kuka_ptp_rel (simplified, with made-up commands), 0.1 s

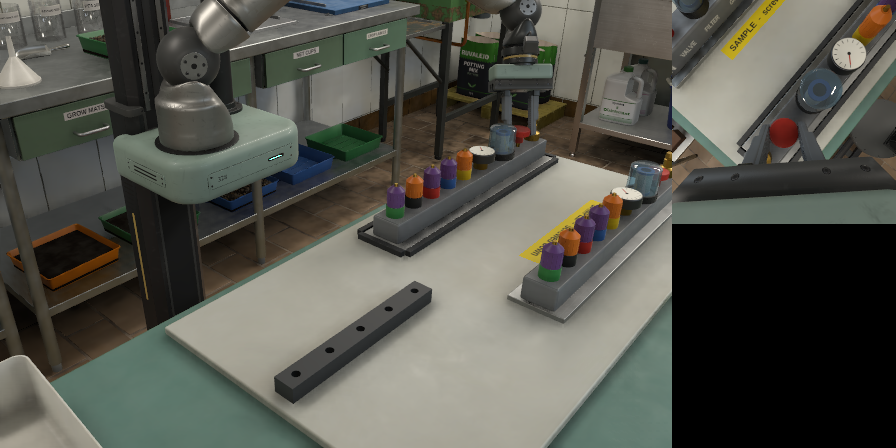R joints -64 50 -27 75 -5 60 94, 524 404 91, 29 -30 -91, -72 -70 0, 36. Torso joints 529. Camera 1079 -722 542, -59 65 -48, 74 68 0

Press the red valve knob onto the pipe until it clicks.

PTP_REL {A1 0.01, A2 0.16, A3 0.03, A4 0.10, A5 0.02, A6 -0.24, A7 0.07}
GRIP(25.9)
